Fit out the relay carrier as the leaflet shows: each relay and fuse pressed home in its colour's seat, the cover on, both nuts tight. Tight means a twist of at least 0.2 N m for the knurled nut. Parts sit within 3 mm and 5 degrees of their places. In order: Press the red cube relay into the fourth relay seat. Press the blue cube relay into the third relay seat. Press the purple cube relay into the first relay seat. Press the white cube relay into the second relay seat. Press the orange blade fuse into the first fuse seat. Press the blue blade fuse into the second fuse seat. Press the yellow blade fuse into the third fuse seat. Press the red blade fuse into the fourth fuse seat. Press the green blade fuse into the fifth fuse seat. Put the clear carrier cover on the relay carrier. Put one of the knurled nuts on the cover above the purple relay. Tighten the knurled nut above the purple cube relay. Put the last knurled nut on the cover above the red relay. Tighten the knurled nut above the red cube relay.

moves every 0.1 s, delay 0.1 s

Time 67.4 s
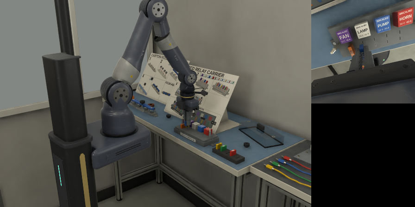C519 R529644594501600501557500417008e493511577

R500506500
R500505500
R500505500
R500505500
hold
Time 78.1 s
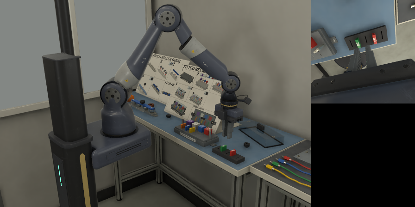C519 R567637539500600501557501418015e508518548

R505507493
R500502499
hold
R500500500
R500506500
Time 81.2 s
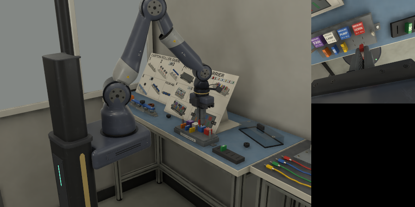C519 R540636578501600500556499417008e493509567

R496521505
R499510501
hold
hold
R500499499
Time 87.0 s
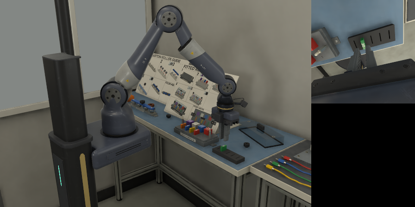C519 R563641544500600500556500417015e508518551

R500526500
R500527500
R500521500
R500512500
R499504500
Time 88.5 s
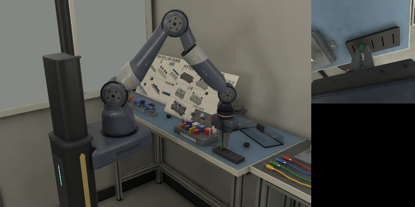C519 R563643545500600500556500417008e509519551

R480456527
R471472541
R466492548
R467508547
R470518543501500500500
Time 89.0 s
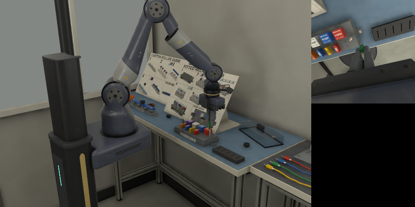C519 R548633566500600499556499417008e494509561

R481526527
R491530511
R498519502
R500506500
hold
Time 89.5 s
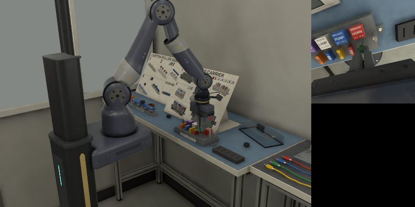C519 R543643574500600500556500417008e500512566

hold
hold
R500504500
R500508500499500501500
R500508500
R500505500
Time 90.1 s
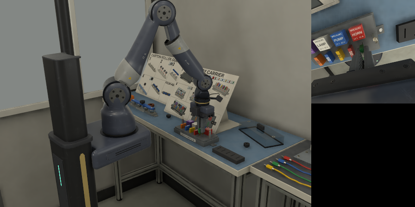C519 R544645574499600500556500417008e502514566

R500505499
R500505499
R499504500
hold
hold
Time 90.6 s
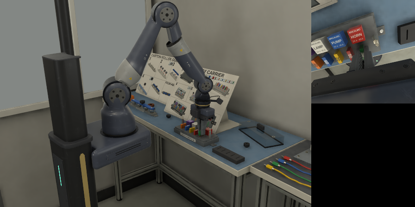C519 R544647574499600499556500417008e503515567

R499508500
R499513500
R499512500
R500511500
hold
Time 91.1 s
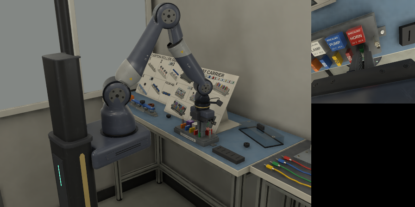C519 R544650574500600500556500417008e505516567

hold
R500504500500500500500
R499499500
R499498500
hold
hold
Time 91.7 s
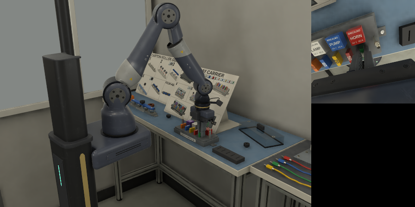C519 R544649574500600499556500417008e505516567

R500498500500500500510
R500498500500500500507
hold
hold
R499490500
R499471500
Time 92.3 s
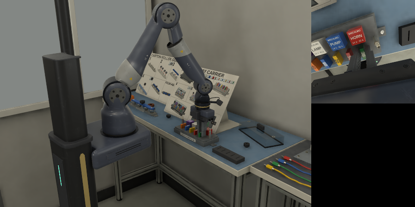C519 R544649574500600499556500417015e504516567

R512464505500493500500
R534472516500482500500
R551484521500472501500
R557493518501468501500
R559498512501466500500
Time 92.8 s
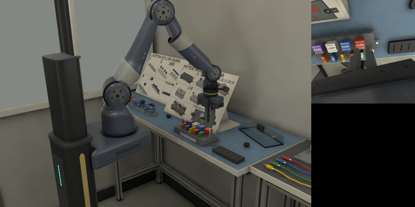C519 R560635580499600499579500439015e505516568

R558499507501466499500
R559499505501467499500
R558500504500467500500
R559500503500467500500
R557499503501469499500
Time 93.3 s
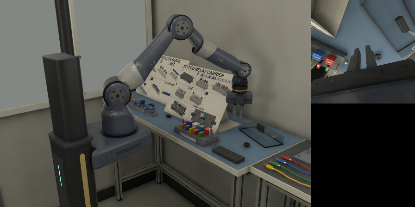C519 R592635583499600499600501498015e523534570

R550498502501476499500
R540499502501486499500
R526499501500494499500
R510499500500498499500
hold
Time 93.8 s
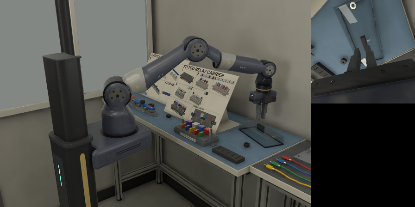C519 R613634584499600500596501528015e533551570

hold
hold
R499513501500500499517
R498526501
R498528501
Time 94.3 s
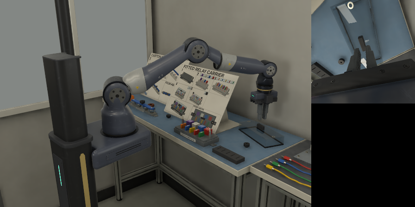C519 R613639584500600500596500529019e534553571

R499522500
R499511500
R499503500
hold
hold
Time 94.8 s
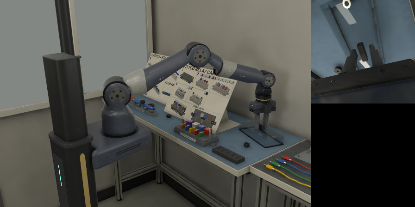C519 R613646585500600500596500529032e536556571

R499499499500500500468
hold
hold
hold
hold
hold
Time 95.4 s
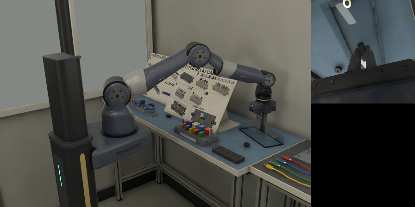C519 R613646584500600500596500529013e536556571

R499489500
R499470500
R492456495500499500500
R479452488500498500500
R465460480500496500500
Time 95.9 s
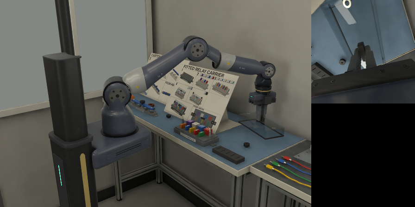C519 R609631582500600500595500530013e530544569

R456475475500494500500
R450488471500494500500
R448495471500494501500
R447497473500494501500
R445498477500494500500
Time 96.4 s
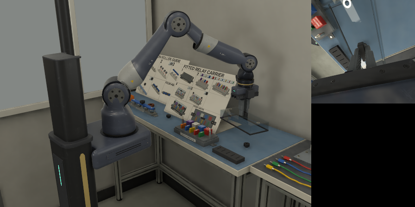C519 R586624569501600500592499540013e515524563

R443499486500494500500
R443499498500494501500
R446499513500494501500
R452499527500494500500
R457499538500494500500
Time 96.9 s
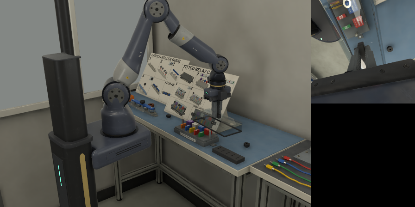C519 R554624571501600500586499551013e491508563

R462500542500495500500
R469501539500496500500
R477502530
R486501520
R494500509
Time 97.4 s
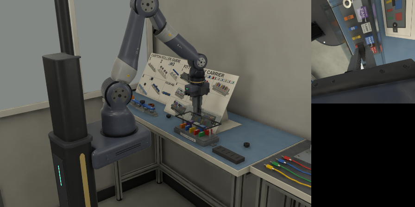C519 R539625589502600500583499556013e484505568

hold
hold
hold
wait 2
R500500499
hold
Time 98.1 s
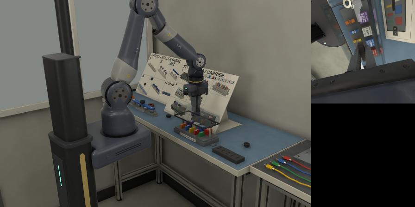C519 R539625590501600500583499556013e483505569

R500499499
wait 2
R500511500499499501500
R500521501
R500523501500499501500
R500518500
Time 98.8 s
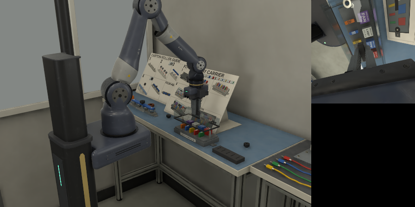C519 R539630590500600499582500557013e487507571

R500512499
R499507500
R499504500
R500504500
R500504499
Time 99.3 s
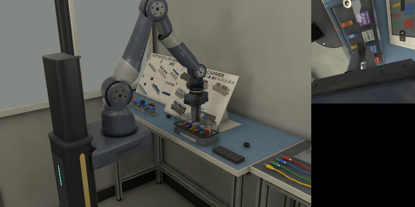C519 R539637591500600500582500557013e493510573

R500503499
hold
hold
hold
R499501500500500499500
R498502500
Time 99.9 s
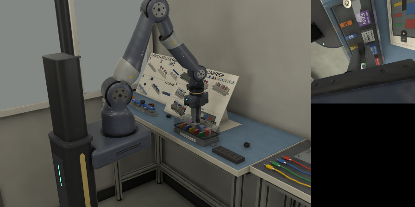C519 R539638590500600500582500557013e494510573

R499503500
R500503500
R500503500
R499504500
R499505499
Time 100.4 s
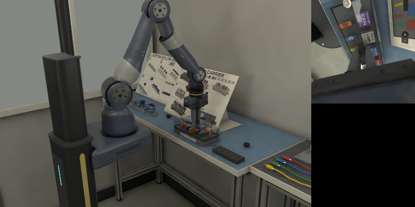C519 R539640591500600499582500557013e495511574

R499505499
R499503500500500500500
hold
hold
R499504500500500500529
hold
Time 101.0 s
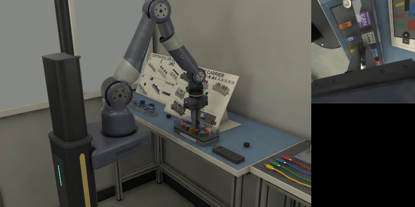C519 R539641591501600500582499557016e496511574

hold
hold
R503502501
hold
R503496501
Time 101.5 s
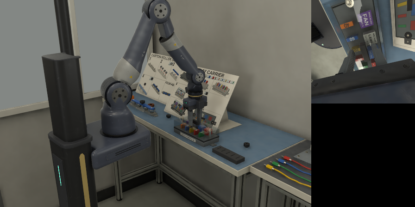C519 R538642590500600500582500557042e496511574

R502485501
R492482517500495500500
R476488546500486500500
R467495563500480500500
R469498560500478500500
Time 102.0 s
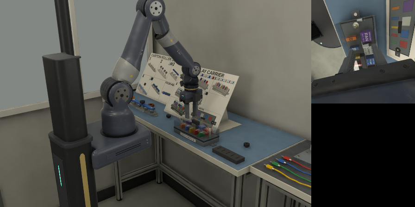C519 R531636608501600500571499571042e488509580

R472500553500477501500
R474500551501477501500
R474500551501477501500
R474500552501477501500
R475504550501478501500
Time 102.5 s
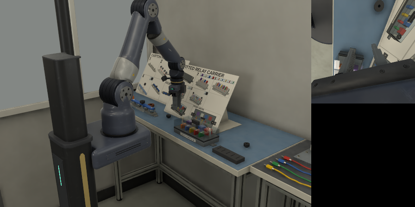C519 R518636634500600500538500592042e483511592

R476510548501479500500
R480516539500483500500
R487521524500490500500
R494517511501496501500
R498508504
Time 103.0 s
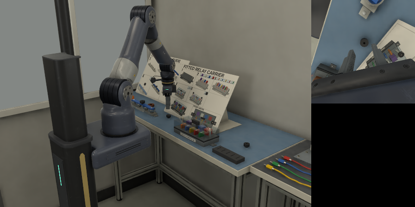C519 R508644655500600499510501600042e481520608

R500501500501500500500
hold
hold
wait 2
R500499498
hold
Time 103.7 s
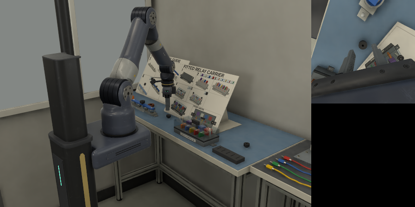C519 R508645655500600500509500600042e481520608

hold
hold
R502514499
R503527498
R502529498
R501523499
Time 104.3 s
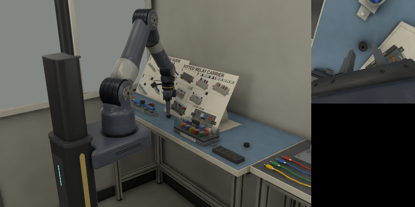C519 R508652655500600500510500600042e485525613

R500513499
hold
hold
hold
R500499499500500500460
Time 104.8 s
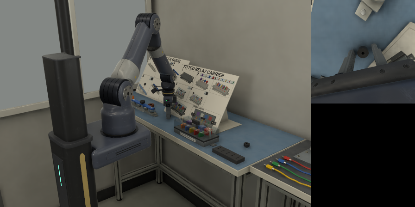C519 R508657655500600500510500600042e486527615

R500499499500500500460
R500500499500500500460
R500500499500500500467
hold
hold
